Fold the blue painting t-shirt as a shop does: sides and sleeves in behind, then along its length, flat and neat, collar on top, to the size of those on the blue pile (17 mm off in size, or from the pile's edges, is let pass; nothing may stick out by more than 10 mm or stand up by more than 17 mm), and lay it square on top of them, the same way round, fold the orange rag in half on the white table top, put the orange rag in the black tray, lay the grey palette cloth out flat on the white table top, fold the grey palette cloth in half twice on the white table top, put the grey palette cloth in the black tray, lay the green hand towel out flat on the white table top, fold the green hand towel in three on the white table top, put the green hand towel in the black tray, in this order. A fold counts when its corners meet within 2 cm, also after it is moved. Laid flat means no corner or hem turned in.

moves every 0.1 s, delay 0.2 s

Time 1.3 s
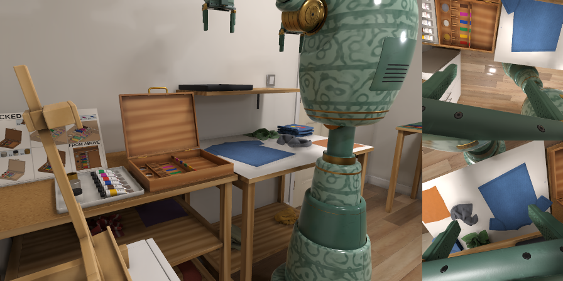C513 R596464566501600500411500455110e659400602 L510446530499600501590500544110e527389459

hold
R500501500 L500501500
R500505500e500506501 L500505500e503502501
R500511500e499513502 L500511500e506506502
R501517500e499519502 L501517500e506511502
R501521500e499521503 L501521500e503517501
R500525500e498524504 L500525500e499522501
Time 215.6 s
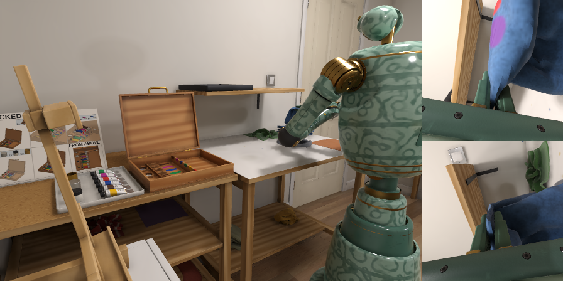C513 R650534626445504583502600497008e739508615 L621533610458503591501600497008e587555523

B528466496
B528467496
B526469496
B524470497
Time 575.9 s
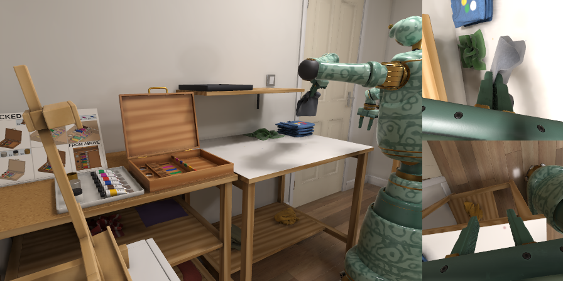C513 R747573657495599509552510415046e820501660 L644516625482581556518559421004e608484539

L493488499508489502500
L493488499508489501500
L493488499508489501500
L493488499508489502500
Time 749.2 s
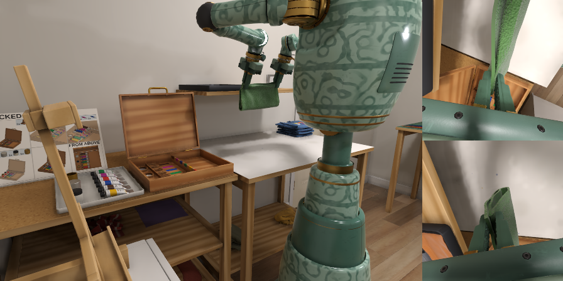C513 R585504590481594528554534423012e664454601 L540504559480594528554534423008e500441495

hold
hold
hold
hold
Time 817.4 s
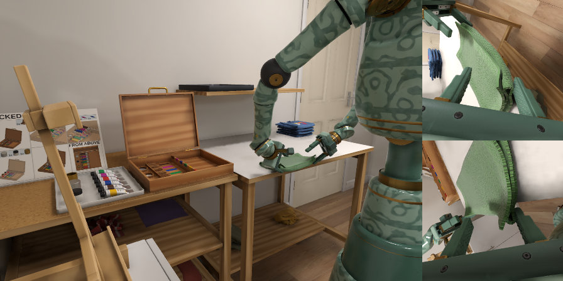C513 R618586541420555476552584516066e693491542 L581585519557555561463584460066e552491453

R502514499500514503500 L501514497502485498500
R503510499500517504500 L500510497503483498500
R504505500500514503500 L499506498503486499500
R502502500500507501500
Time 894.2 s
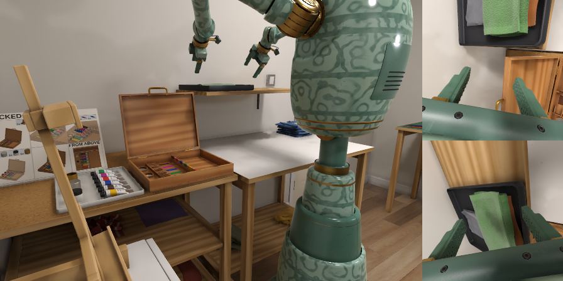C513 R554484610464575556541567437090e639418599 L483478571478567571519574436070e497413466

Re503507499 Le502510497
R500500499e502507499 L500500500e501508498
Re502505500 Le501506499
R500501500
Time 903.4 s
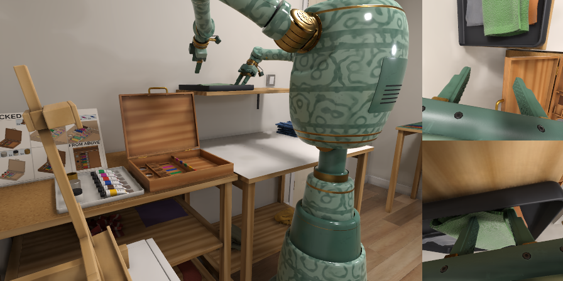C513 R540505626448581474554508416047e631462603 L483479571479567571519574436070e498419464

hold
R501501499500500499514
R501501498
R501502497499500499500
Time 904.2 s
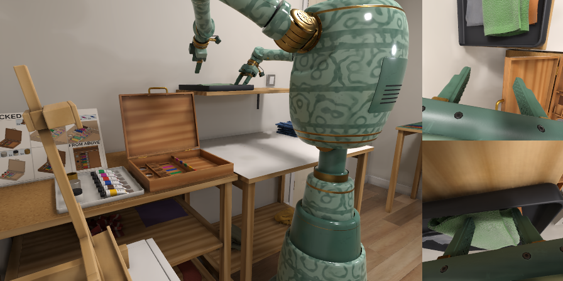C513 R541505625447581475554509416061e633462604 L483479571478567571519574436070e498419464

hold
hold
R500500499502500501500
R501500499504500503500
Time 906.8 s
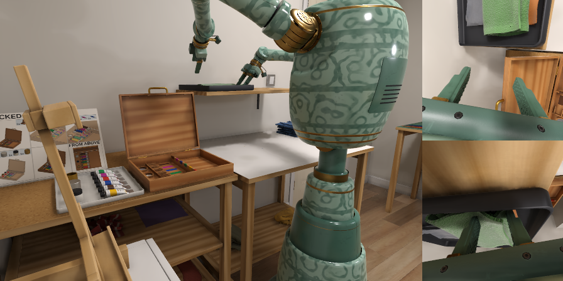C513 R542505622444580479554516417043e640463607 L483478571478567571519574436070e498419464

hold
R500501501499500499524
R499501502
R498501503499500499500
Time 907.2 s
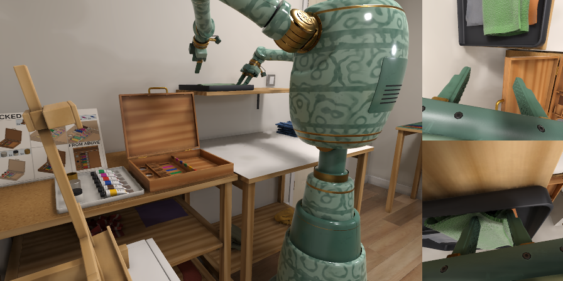C513 R542505622446581476554512417043e638463606 L483478571478567571519574436070e498419464

R498501502499500499500
R498501503499500499500
R498501503499500499500
R498501503499500499500
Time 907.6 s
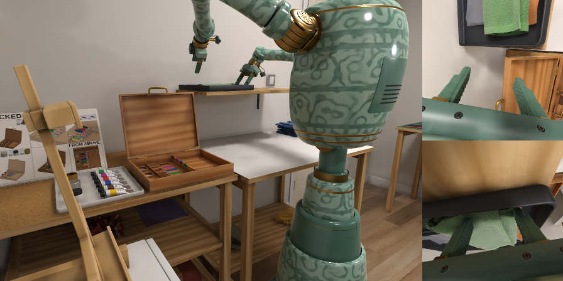C513 R542505623447581475554509417066e636463605 L483478571478567571519574436070e498419464

R498501502
R499501502
R499501502500500499500
hold
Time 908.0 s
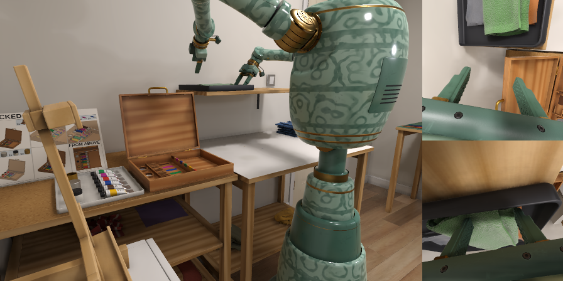C513 R541505624448581474554508416066e633463604 L483479571478567571519574436070e498419464

hold
hold
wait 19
R500500500502500502500
R500499500505500504500
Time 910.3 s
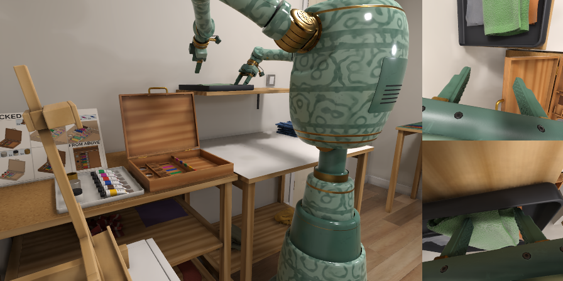C513 R541505625448582474554507416066e632462603 L483478571478567571519574436070e498419464

R501499500506500504500
R501499499506500504500
hold
R500500500501500501500
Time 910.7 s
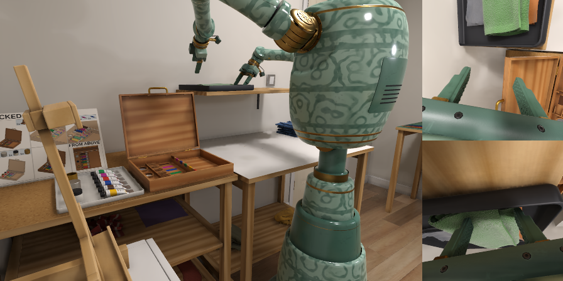C513 R541504625445581478554514417067e636463605 L483478571479567571519574436070e498419464

hold
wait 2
R500501500499500499500
R500501500498500498500
R500501500498500498500
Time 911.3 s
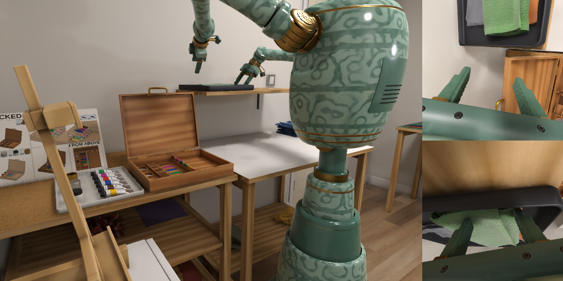C513 R541504625443580481554518418067e639463606 L483479571478567571519574436070e498419464

hold
hold
R501500499501500500497
hold
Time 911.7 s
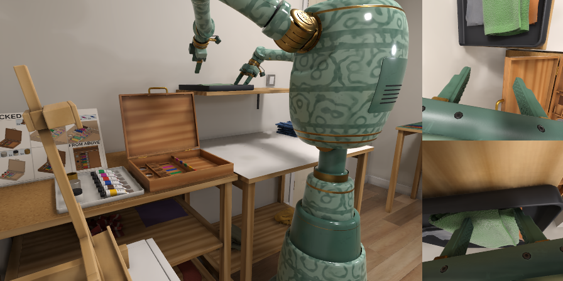C513 R541504625445580479554515417067e637463605 L483479571478567571519574436070e498419464

R501500499501500501497
R501501498
hold
hold
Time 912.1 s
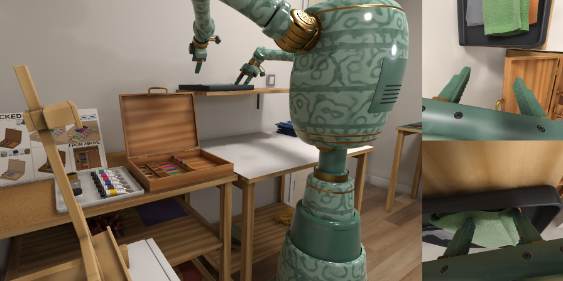C513 R541504624444580479554516417060e638463606 L483479571478567571519574436070e498419464

hold
R501500499501500501497
R501500498502500501500
R501500498502500501497
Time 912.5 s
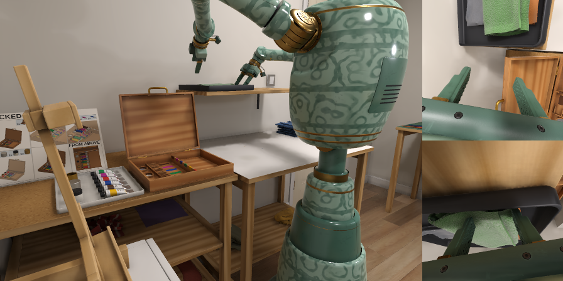C513 R541504624444580480554517417057e639463606 L483479571478567571519574436070e498419464

R501500498502500501500
R502500498502500501497
R502500498502500501500
R501500498501500501497
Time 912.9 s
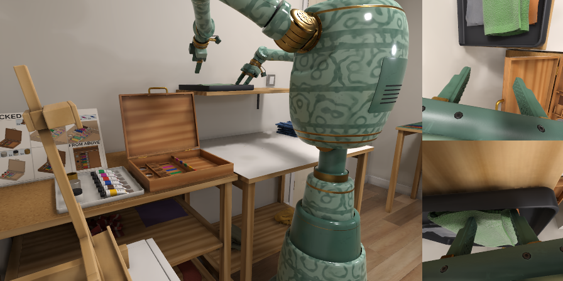C513 R542504623442580482553520418051e641464607 L483479571479567571519574436070e498419464

hold
hold
hold
R501500499501500501497
R501500498502500502500
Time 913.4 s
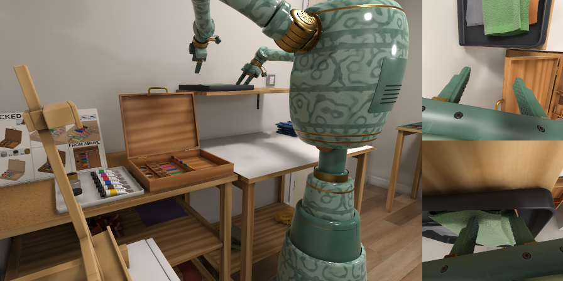C513 R542504623441579483553522418048e643464607 L483479571478567571519574436070e498419464

hold
hold
hold
R500500499501499500500
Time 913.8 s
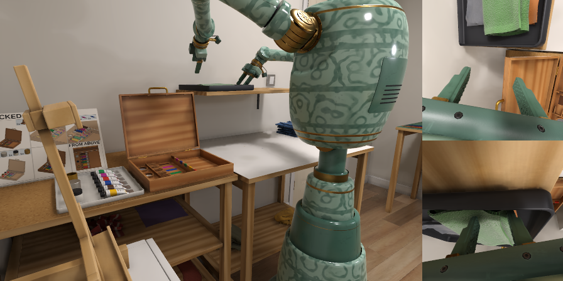C513 R542504623440578484552524418045e644464608 L483479571478567571519574436070e498419464

R501498499502499501500
R501497499501500500500
R500496500499501499500
R500494500497500498500
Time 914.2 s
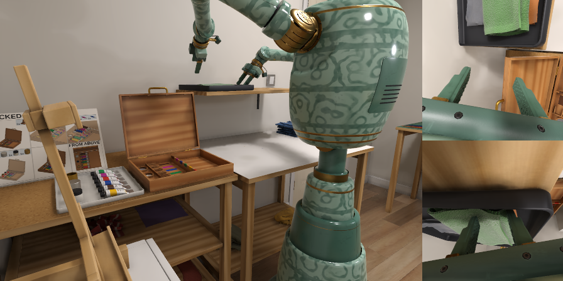C513 R542504622439578485553526419045e644464608 L483479571479567571519574436070e498419464

R500492500496500498500
R500490499495500496500
R500489499494500495500
R500488500493500495500
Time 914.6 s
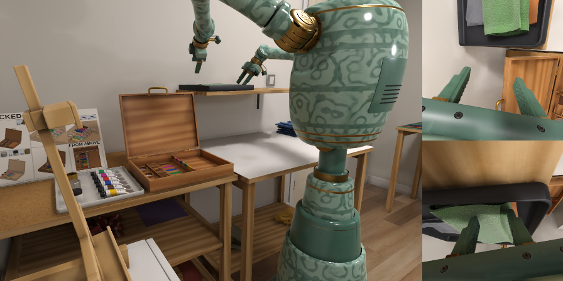C513 R542501622442579482553520418045e643463607 L483479571478567571519574436070e498419464

R500488500494500496500
R500492499
R500496500499500499500
R500499500
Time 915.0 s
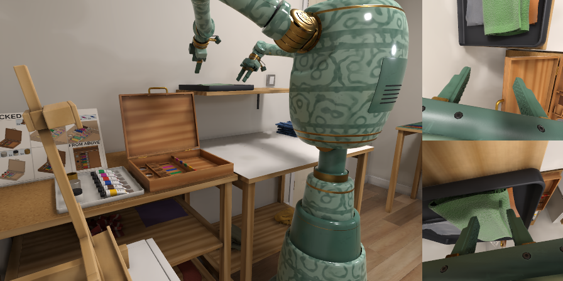C513 R542497622447581474554509417045e637459606 L483479571478567571519574436070e498419464

hold
hold
hold
R510489494498500501540 L503498497500500500540
R518480488496500502540e527491509 L505497494e497505492
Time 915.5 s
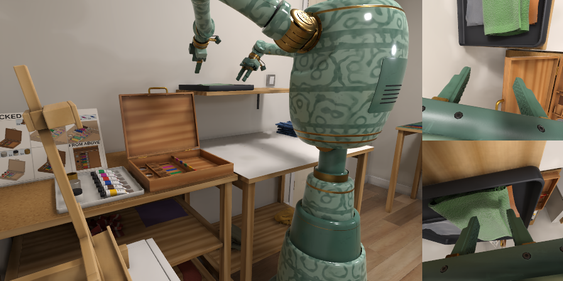C513 R542496622448581474555508417045e636459605 L483479571478567571519574436070e498419464

R523475485496500502540 L506495492e496507489
R523475485495500502525 L505495491e497506490
R521476485495499502500 L504496492e497506489
R521476485495499502500 L504497493e497506490
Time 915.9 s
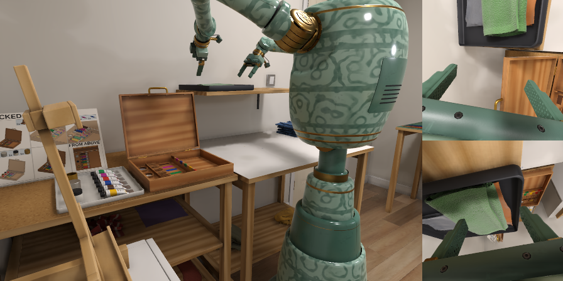C513 R548490619446579471554506416092e645456608 L484478570479567571519574436110e497420461

R522476485495499502500 L505497493e498505491
R521477486495500501500 L505496493e498505491
R514485491 L504497495e498505494
Le499502498
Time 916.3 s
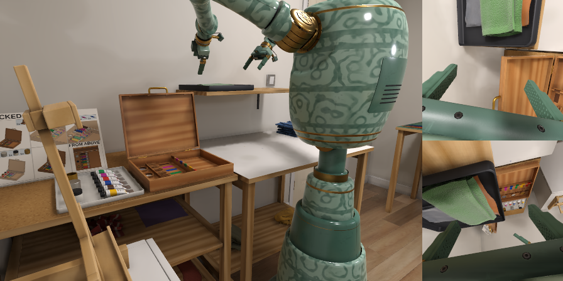C513 R557480613444575466554502416110e656453610 L486476566478567571519574436110e496423457

R500500499499499500500
hold
L500500499
L501500500499499500492
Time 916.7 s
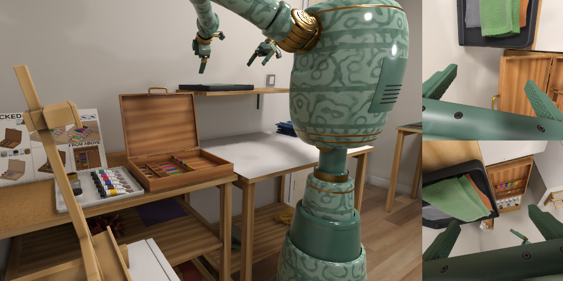C513 R560476611444574464554500416110e659451610 L487475565478567571519574436110e496424455

L504504506495498498500e501496515
L507509513491496496492e502494528
L510512517489496495500e503495535
L511512518488496495492e503498536
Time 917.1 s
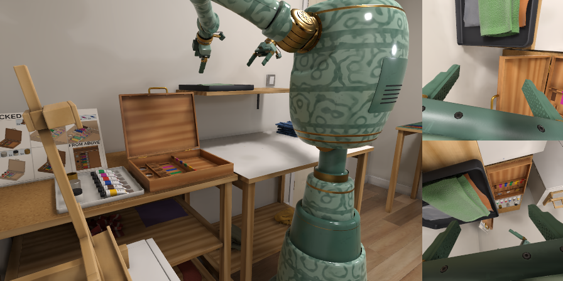C513 R561476610444574463555500416110e659452610 L487476566478569569521572434102e496423458

L510512516488496495500e503502536
L510511515488496495492e504504536
L510511516489496495500e506504536
L510511516489495496492e507506536
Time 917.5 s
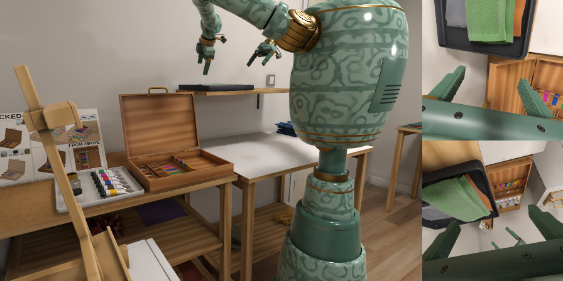C513 R561476611444574463554500416110e659452610 L491482574480582554530558424085e497422473

L510511516488495496500
L510510516488496495492
L510510516489496495500
L510511515489496496492
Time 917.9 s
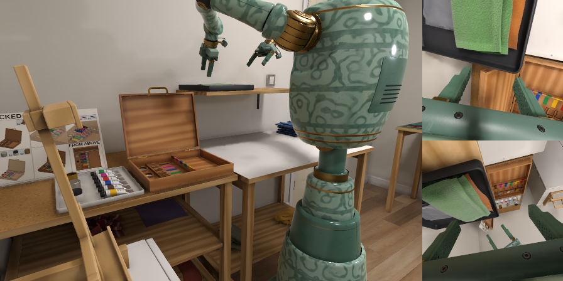C513 R560476611444574463554500416110e659452610 L495487581483591537539541418069e500424489

L507510510492498497500e508514523
L504510505496499498492
R500499499 L501511501
L501510501499500499492
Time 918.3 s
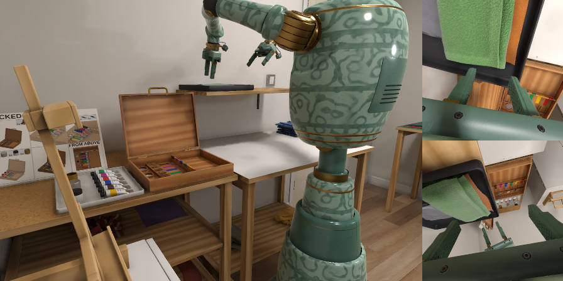C513 R561476611444574463554500416110e659452610 L499491587488597522545525415053e506428503

L502510502498500499500
L502510503498500499492
hold
L500502500500500500492
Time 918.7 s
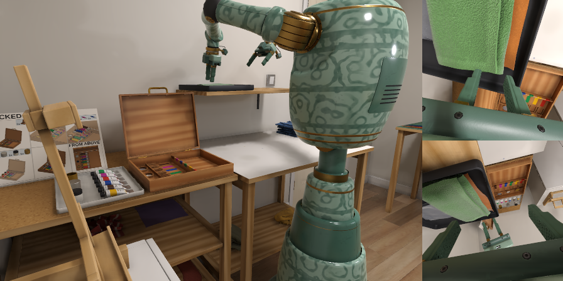C513 R561476611444574463555500416110e659452610 L500496588490598519546522414037e506432506

hold
L500499499500500500492
hold
L500499500500500500494
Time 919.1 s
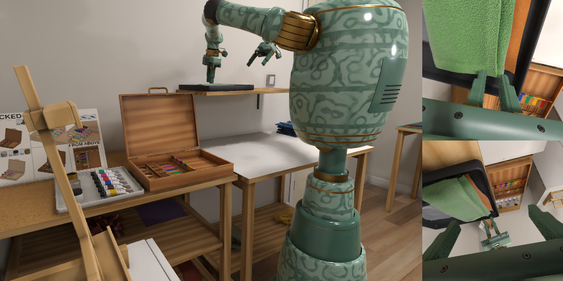C513 R561476611444574463555500416110e659452610 L500498588491598518547521414021e507433507

hold
L501500499500500500495
hold
hold
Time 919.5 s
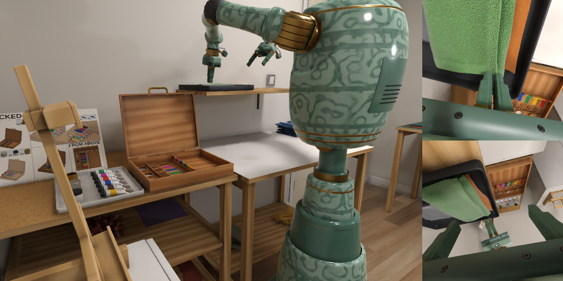C513 R561476611444574463555500416110e659452610 L500498588491598518547521414005e507433507

hold
L500503499
L500507499
L500508499
L500507499
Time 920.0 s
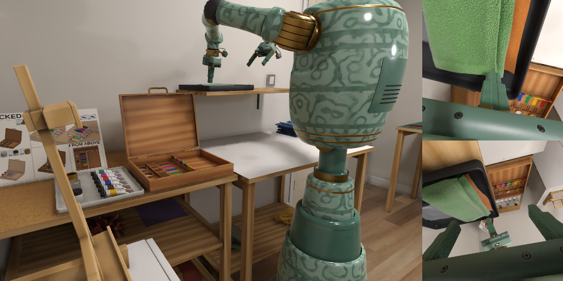C513 R561476611444574463555500416110e659452610 L500498588491598518547520414000e506433507

L500507499
L500507499
L500506499
L501505499
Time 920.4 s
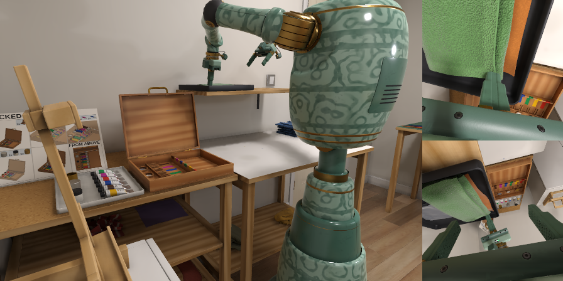C513 R561476611444574463555500416110e659452610 L500502588491598518547520414000e506435507

L501504499
L500503499
L500502499
hold
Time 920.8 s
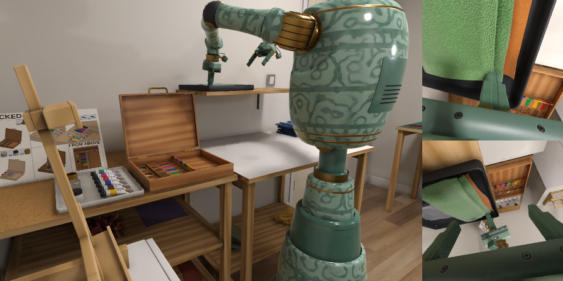C513 R561476611444574463555500416110e659452610 L500504588491598518547521414000e505436507

hold
L500502499
hold
L500502499
hold
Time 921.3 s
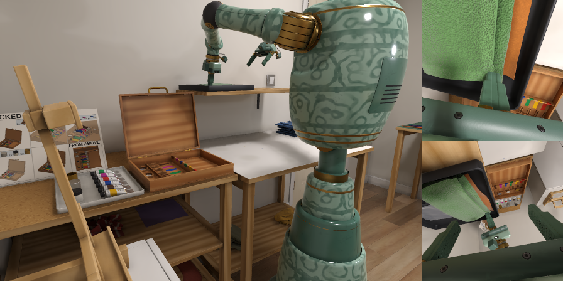C513 R561476611444574463555500416110e659452610 L500505588491598519547521414000e505436507

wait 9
L500500499
L500498499
L500496500
L500494500
L500493499
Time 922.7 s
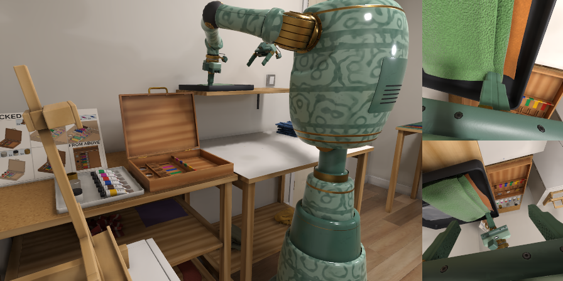C513 R561476611444574463555500416110e659452610 L500504588491598518547521414000e505436507

L500491499
L501489500
L501487500
L500487499
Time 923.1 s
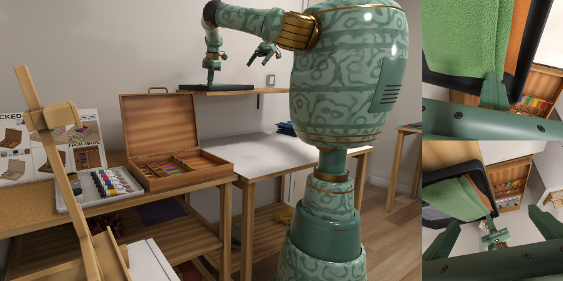C513 R561476611444574463555500416110e659452610 L500501588491598518547521414000e506435507

L500487499
L500491500
hold
hold
